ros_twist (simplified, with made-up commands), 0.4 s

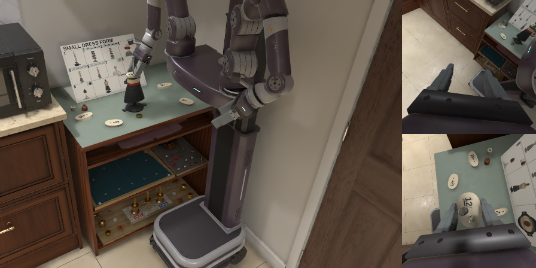R 140 -470 1006, 54 2 -84, 0 -100 -2, 52. L 251 330 1234, 42 -58 -70, -82 -58 -1, 69. Base. Camera 941 1085 1884, -52 -63 -58, -80 59 7

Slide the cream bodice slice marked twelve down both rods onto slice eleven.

right_twist: {linear: {x: 0.000, y: 0.001, z: -0.010}, angular: {x: 0.01, y: -0.01, z: 0.00}}
right_gripper: {position: 0.069}
left_twist: {linear: {x: 0.000, y: 0.000, z: 0.000}, angular: {x: 0.00, y: 0.00, z: 0.00}}
left_gripper: {position: 0.069}
cmd_vel: {linear: {x: 0.000, y: 0.000}, angular: {z: 0.000}}
